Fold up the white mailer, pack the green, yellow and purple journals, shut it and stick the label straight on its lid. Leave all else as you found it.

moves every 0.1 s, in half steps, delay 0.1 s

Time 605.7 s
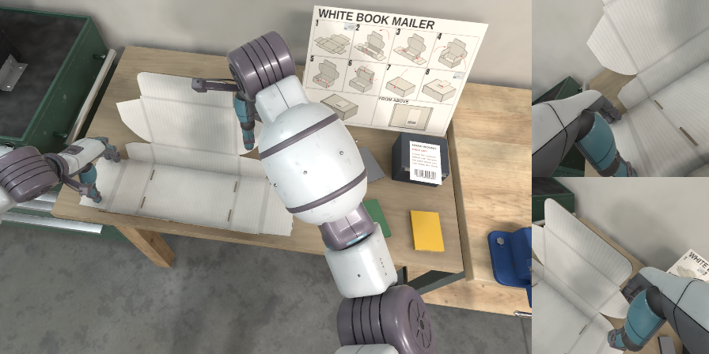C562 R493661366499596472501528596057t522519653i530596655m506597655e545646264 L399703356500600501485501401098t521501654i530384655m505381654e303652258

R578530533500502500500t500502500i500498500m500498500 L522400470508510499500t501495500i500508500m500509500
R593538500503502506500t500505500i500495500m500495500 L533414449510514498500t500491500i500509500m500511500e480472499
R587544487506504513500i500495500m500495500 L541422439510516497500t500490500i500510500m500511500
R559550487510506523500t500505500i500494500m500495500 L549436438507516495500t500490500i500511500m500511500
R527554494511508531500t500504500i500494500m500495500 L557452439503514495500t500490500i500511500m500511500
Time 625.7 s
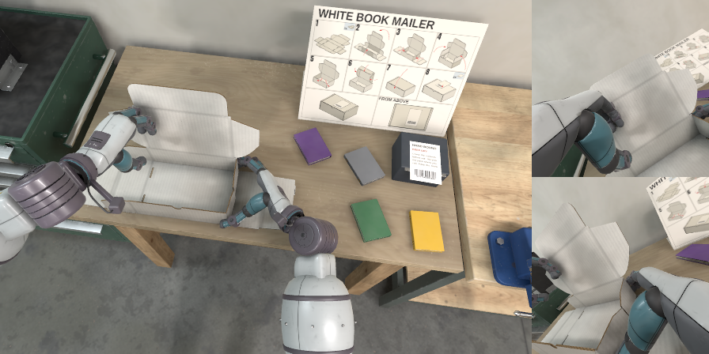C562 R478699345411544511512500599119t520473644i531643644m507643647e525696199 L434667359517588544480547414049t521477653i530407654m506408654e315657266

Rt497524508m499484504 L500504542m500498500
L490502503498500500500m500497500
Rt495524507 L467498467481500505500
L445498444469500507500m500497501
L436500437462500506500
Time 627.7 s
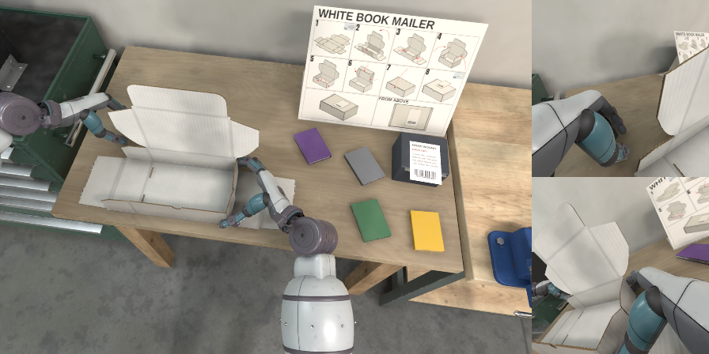C562 R478699345411544511512500599119t520474644i532643644m508643647e525696199 L410698387552585487469505405015t522462653i530426655m506427655e314650272

Lt500496500i500505500m500505500
L502502500t500496500i500505500m500505500
Lt500496500i500505500m500505500
Lt500496500i500505500m500504500
Rt496523507i499491504m498481505 L502502498t500495500
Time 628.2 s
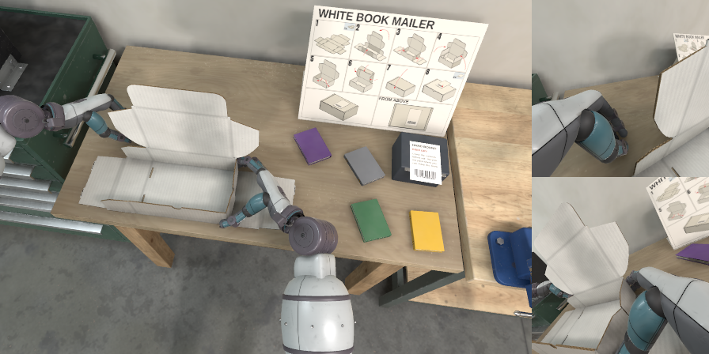C562 R478699345411544511512500599119t520474644i532643644m508643647e525696199 L410698387552584488470505405003t522457653i530433655m506434655e314651271

L502504498t500495500
Lt500495500
Lt499495500
Lt500497499i500502499m500501499
Lt501489496i499509497m500504498
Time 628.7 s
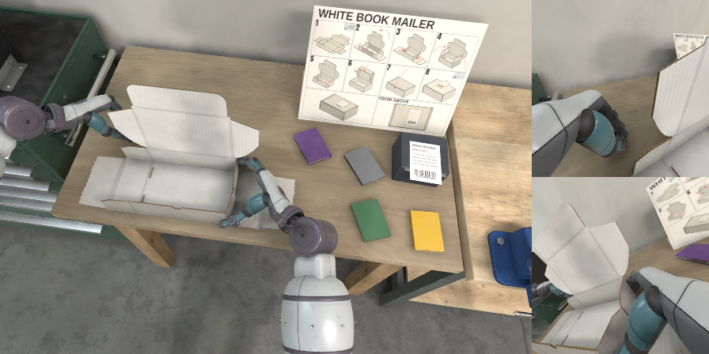C562 R478699345411544511512500599119t520474644i532643644m507643648e524696199 L410699386552584488470505405000t521451653i530435655m506436654e314651271

L504502483502500500500t502485494i499511495m500505497
L512504448506500499500t501491497i499507497m500502499
L516508419510500498500t501499500i500502499m500499501
L508504408508500497500t501500500i500501500
L513502411506500497500
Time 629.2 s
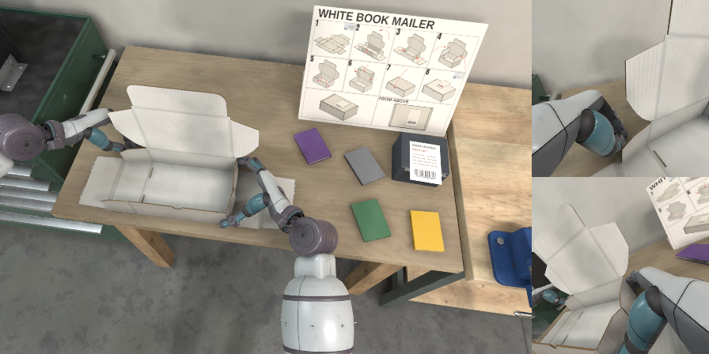C562 R478699344411544511512500599119t520474644i532643644m507643648e525696199 L413699372553585493470511405000t521450653i530435655m506437654e305653261

L530502419504500497500t500499499i500502499
Rt497523507i499492503m499480504 L552504429508500499500
L569502447518498501500t501495498i500505498m500501499
L574502465525492504500t502484494i499512495m500504497
L566502480529486508500t504473489i499519492m501508496
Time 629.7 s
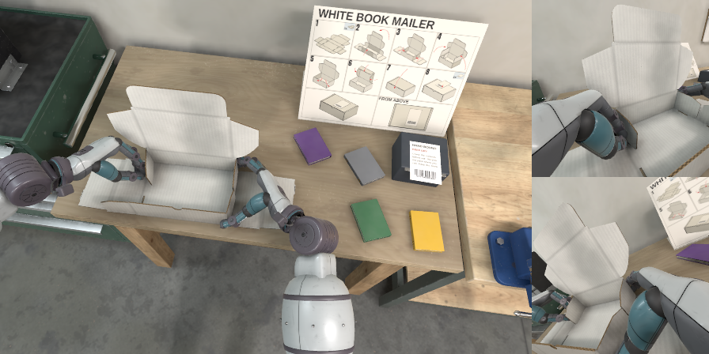C562 R478699344411544510512500599119t520474644i531643644m508643648e525696199 L424699356553585503472521406000t521450652i530436654m506438653e303658251

L550502494532480509500t504472488i499520491m501508496
L541502502534480509500
L535504505534480511500i496518491
L529502508534480513500t505477490i501517492m500506497
L532502509533480515500t504484493i502513494m500503498
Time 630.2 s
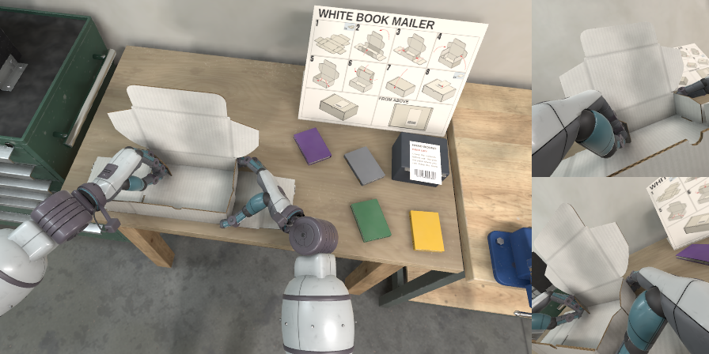C562 R478699345411544511512500599119t520474644i531643644m507643648e525696199 L435699356543583536485546412000t519446651i530437654m506439653e322681237

L541504514531480516500t502492496i499506497m499500500
L539506516524484514500t501499499i497500500m500498501
L524506511513490508500t500505501i498498501m499497502
L507502505
Lt500503500
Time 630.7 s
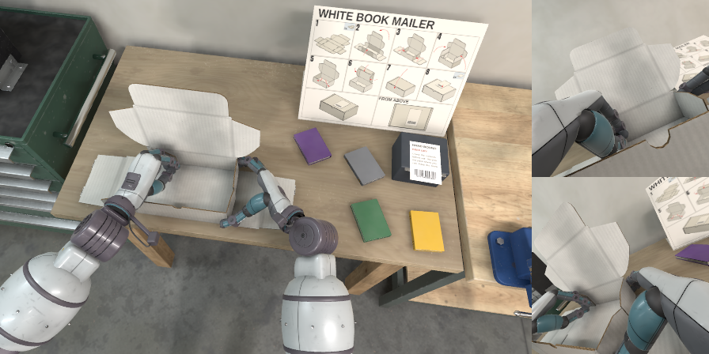C562 R478699345411544512513500599119t520474644i531643644m507643648e524696199 L442698359529577557490561422000t520449651i532436655m505438653e345695226

Lt500501500m500497501
Lt501495499i500503499m500499500
L494502501494504499500t502484494i499511495m501503498
Rt497523507i499493502m498480504 L479502497483512493500t504474488i498518491m501507496e431464537
L467500495472516488500t503480491i498513494m501506497e397442554
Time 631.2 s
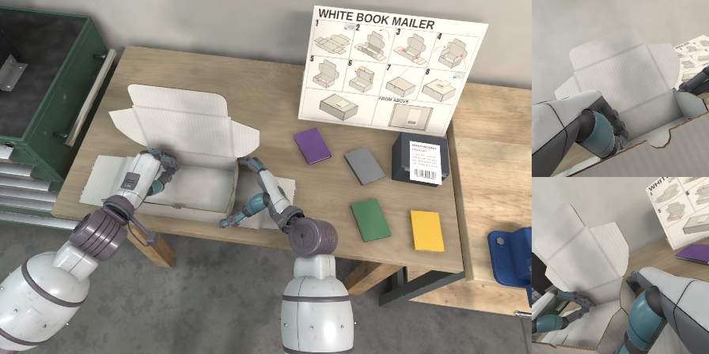C562 R478699345411544512513500599119t520474644i531643644m507643648e524696199 L440699359532579552489557419000t520446650i534439653m505439653e340693228

L461500494468518487500t502489495i497506497m500503498
L460502490468520487500t501500500i496498501m501500500
L456498489468522487500t500507502i499496502m500498501
L441492487470524490500t500508502i500496502m500498501
L417486484475526498500t500508502m499498501
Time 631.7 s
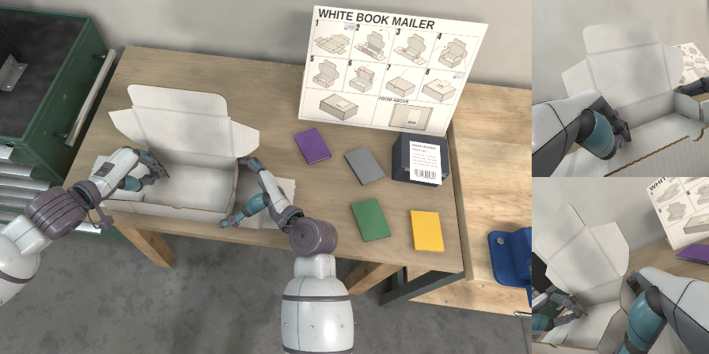C562 R478699345411544511512499599119t520474644i531643643m507643648e524696199 L429699354547585522478536409000t519446649i532436655m505437654e313672242

L396484483484526502500
L389484487494522501500t501498500i499502499m500501500
L389490491502520498500t503485495i498510495m501505497
L393494490506518497500t504474489i498517491m501509495
L400494483506514499500t504476489i498516492
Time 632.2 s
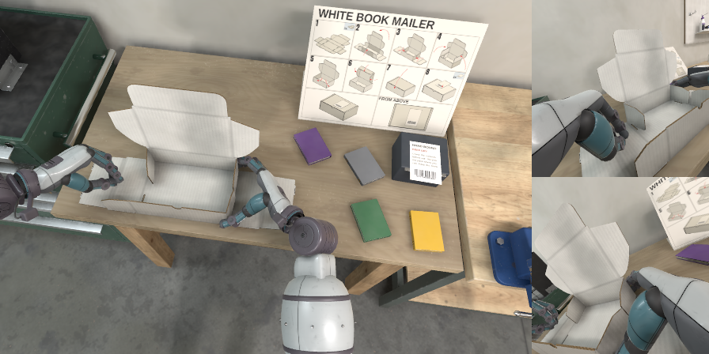C562 R478699345411544511512499599119t520474644i531643643m507643648e524696199 L405696350549586510462532413000t520447650i532438654m505437653e289646243

L422498451506512501500t503485494i497509496m501505498
L447504419506510501500t501499500i496499501m501502499
L471510399507510503500t500506502i497495502m501500500
L497512397505508503500t499512504i499494503m500499501e468462450
L529512413505506503500i500495503m500499501e488504459
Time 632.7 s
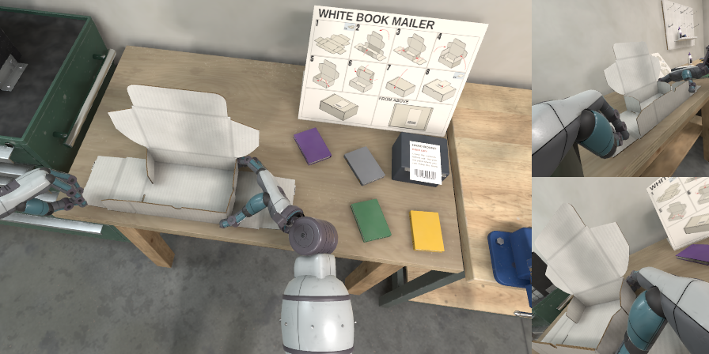C562 R478699345411544511512499599119t520474644i531643643m507643648e524696199 L389697329549587511453537420000t519440647i533439653m505437654e271622231

L559510438503506504500t499512503e510550470
L580510482i501495502m500498501e534584497
L581504526500500500500t499511502e548586525
L556502560t498511503i502494502
L532498580503498504500t498508502
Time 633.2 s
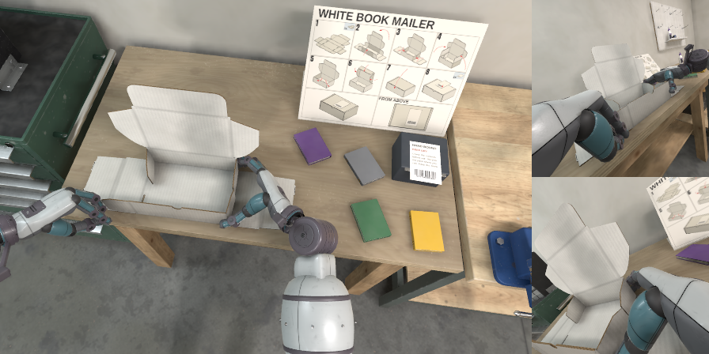C562 R478699345411544511512500599119t520474644i531643643m507643648e524696199 L406699326548587512451538422000t519448649i533435656m505436655e277637229

L529496585503498506500t500495499i500505498m500501499
L543494572503498508500t503481494i498513494m501506497
L562486549504496514500t505473489i497518491m501509495
L572480523503492520500t504478491m501508496
L564480507493488523500t503489495i497503498m501506497
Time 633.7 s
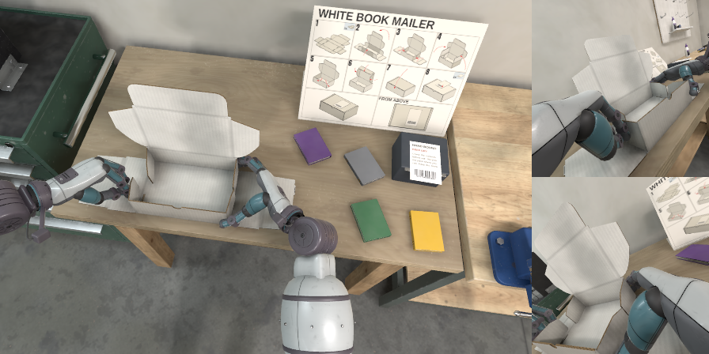C562 R478699345411544511512499599119t520474644i531643643m507643648e524696199 L419696344538591515449534421000t519440647i534447650m504437654e294652245

Rt496523507i501494503m499480504 L553486500484486525500t502498499i498496502m501503499
L539492502475488524500t501505502i498493504m501501500
L533498503469490521500t500511503i499491504m500499500
L531502503466488517500t500510503i501493503
L531504503466486515500m500499500
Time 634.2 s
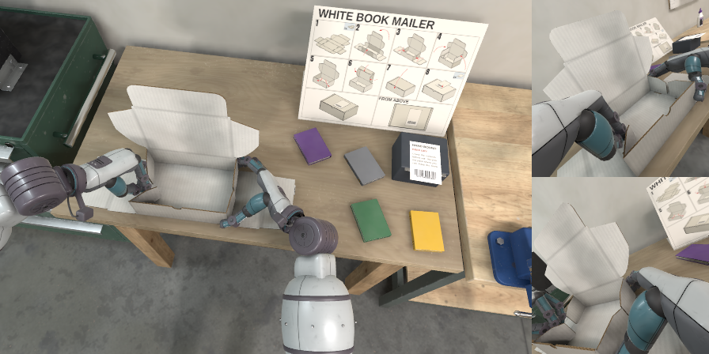C562 R478699345411544511512500599119t520474644i532644644m507643648e525695199 L428695344521598499453509412000t517444648i532441654m504436654e307657257

L531508501465486511500i502494502
L530510497465488509500t501501501i500499500m501501500
L530512485463492508500t503488496i498509496m501505498
L528510482466498505500t505476491i497516492m501508496
L516506487480500503500t505475490i497516492m501509495
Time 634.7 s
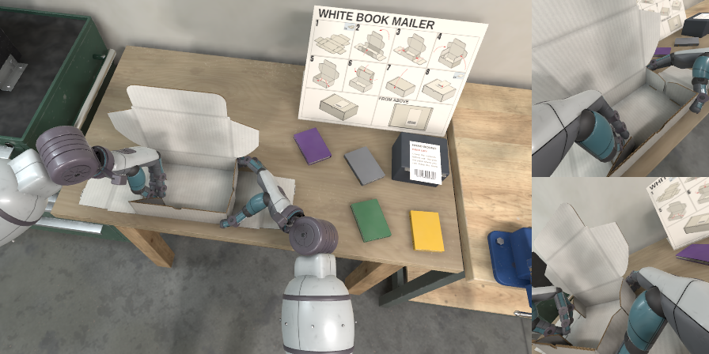C562 R478699345411544511512500599119t520474644i532644644m508643648e525695199 L436697341514594469462476411000t518447649i533439654m505437654e322659270

hold
Lt504482493i495510496m502510496
Lt504484493m502511495
Li494510496
Li494510495
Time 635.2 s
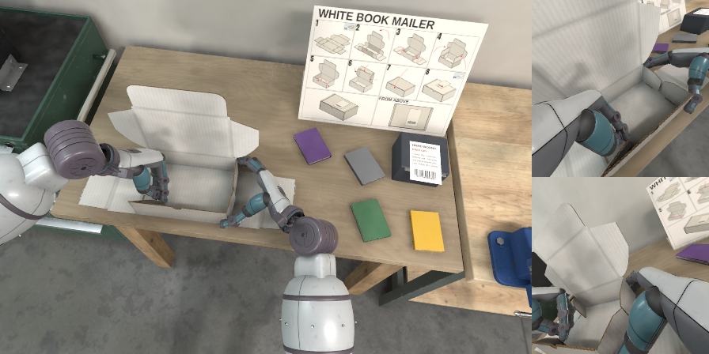C562 R478699345411544511512500599119t520474644i532644644m508643648e525695199 L437697339513592464462471412000t520438648i535445652m504437654e326659273

L498502500t505484493i494511494m503510495
Lt505483493
Lt504488494i497510495m502509495
L500502502t505494497i502508497m501508496
Lt503501500i501503500m500506498
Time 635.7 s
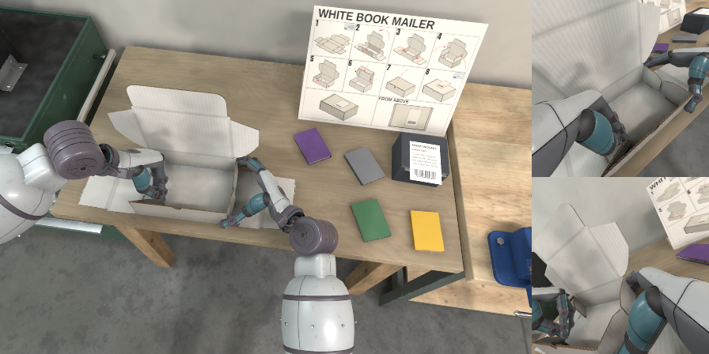C562 R478699345411544511512500599119t520474644i532644644m508643648e525695199 L437697339513592464462471412000t519438648i533444652m505436655e325659272

Lt500509502i498496502m500502499
Lt499511503i499495502m500501500
Lt500510502
Rt498523507i499493502 L498498502502502500500t499510502i501495501
L489490508514502498500i502495502m500500501
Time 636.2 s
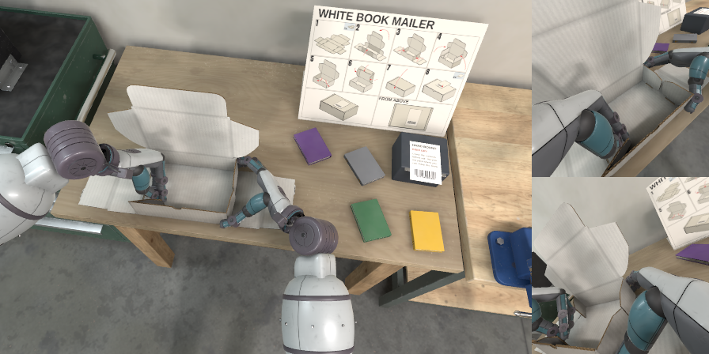C562 R478699345411544511512500599119t520474644i532644644m508643648e525695199 L437697339513592464462471412000t518441648i532443653m504437655e325659272

L480480513524502496500t499509502i503494502e461488484
L472476514528502496500t498510502
L472472514529502494500i503493502m500499500
R499506492 L471466510529500492500t497509502
R498506484 L469460507529498490500t497509502i503493503m499498501
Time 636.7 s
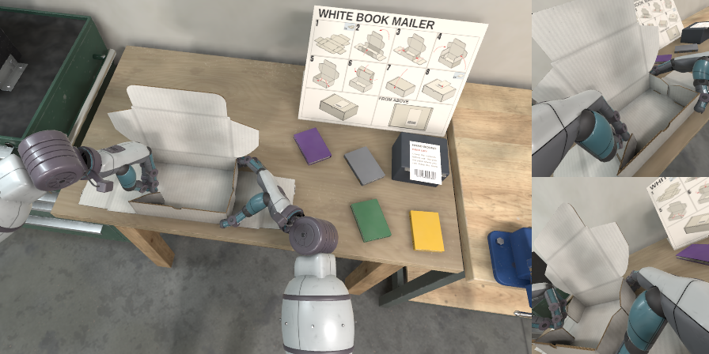C562 R478699344411544511512500599119t520474644i532643643m507643648e525696199 L431691344516598486460493409000t518445647i534440654m504438655e317656268

R494506473 L468456505526496488500i500497501m499497500
R492506461498502500500 L463458496526496488500t501497500i499502500m500499499
R493506453 L445472468527496492500t502504502i498494501m500492500
R492506451498502502500 L428488440528496498500t502519503i499479502m500480501
R491506451 L420496427528494500500t502529503i499475501m500478501
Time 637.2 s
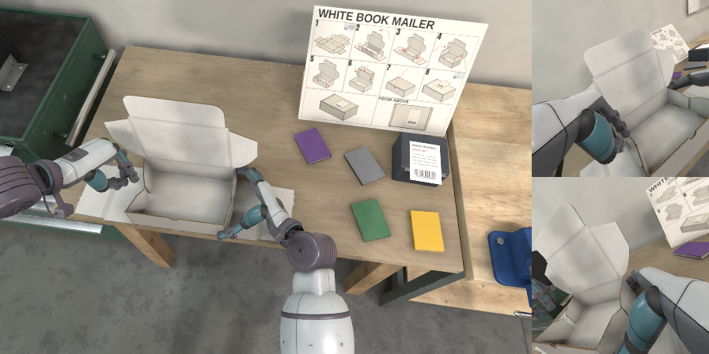C562 R477699336411545512513500599119t520474644i532643643m508643648e525697191 L420681341524596511463520409000t517452650i534433656m504431655e302654255

R489506457 L420498427528494498500i499479500m501478499e411454392
R493506469498500500500 L420504429528492498500t502513501i498486499m502487499e406422401
R497506480 L421510435528490498500i497493498e414406416
R498510490 L434520451529490494500e438426426
R497516496 L446534464527488490500t501500500e464462435
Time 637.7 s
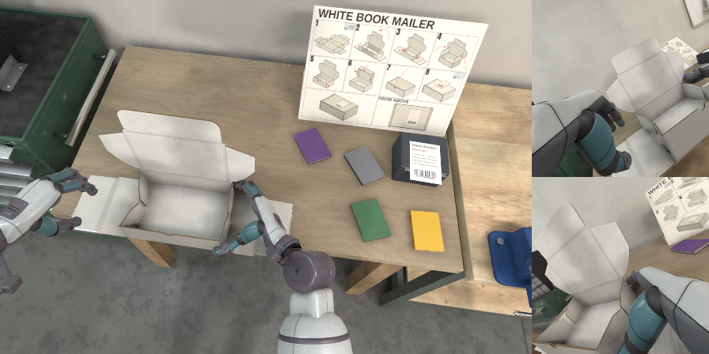C562 R475700328411544513514499599119t521474644i532644643m507643648e524697181 L397681323525588541472547416054t520480653i531406655m505405655e275634224

R498520498 L458540476526486486500t501499500e486502433
R498522498 L463542485524486486500e503536425
R498522498t500527508i497484506m497488502 L464548489526484486500t501499501i499500500e517562412
L462554492528484484500e533580400
L469570499524486486500m500501499e548592406
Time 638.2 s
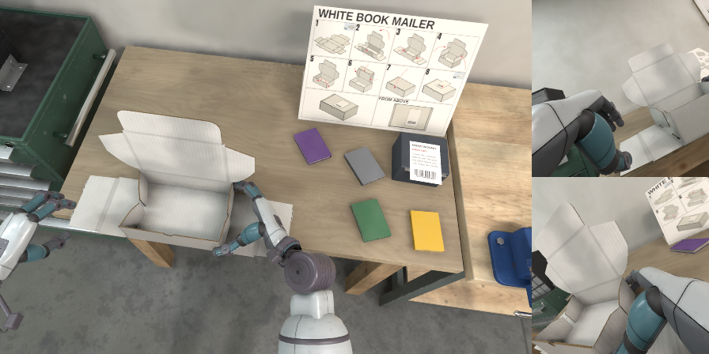C562 R476701327411544513514499599119t526474644i533643643m509644647e524697181 L388690320529574561488566426053t521479653i530405655m505405655e274639209

L481590509515488490500e558592428
R496516501 L490576514509492495500
L498538510
hold
hold
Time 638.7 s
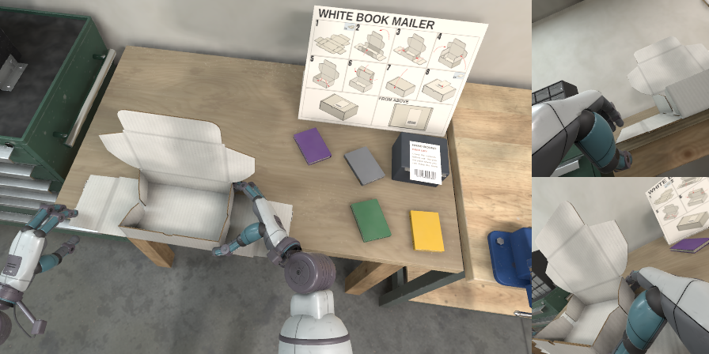C562 R476701327411544513514498599119t527474644i533644643m508644647e524697181 L385705321529564571497575434052t521478654i530405655m505406654e285657193

hold
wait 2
L499498504
hold
hold
L501500506
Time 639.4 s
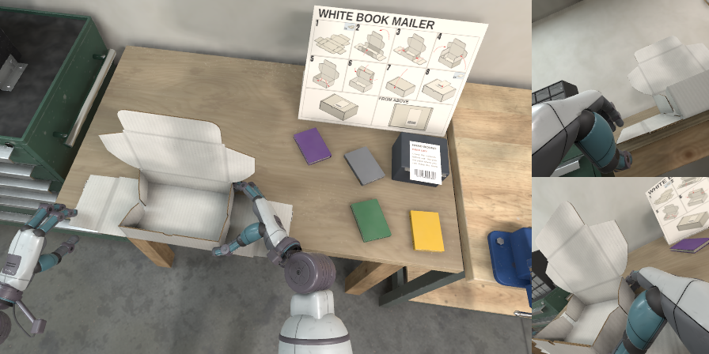C562 R476701327411544513514498599119t527474644i533644643m508644647e524697181 L384704321529565571497574433052t521478654i530405655m505406654e285657193

L502500524
L501500544
L502502554500502500500
L500498553497502496500t500501500i500499500m500498501e507510533
L497474535494498485500e495496523
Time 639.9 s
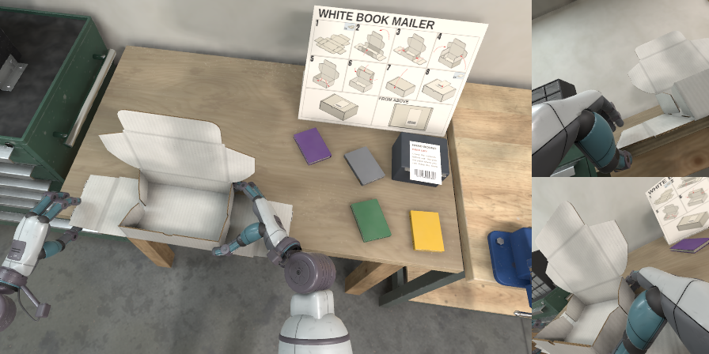C562 R476701327411544513514498599119t527474644i533644643m508644647e524697181 L385704331530565570497574433053t521478654i530405655m505406654e288660199

L493448517490492471500m500498500e487484510
L498438510487492466500t501501500i500497500m500497500e485478508
L504442512485494466500e484478515
L510446513483498466500t501501499e483476521
L514452510481500467500i500499500e484474527
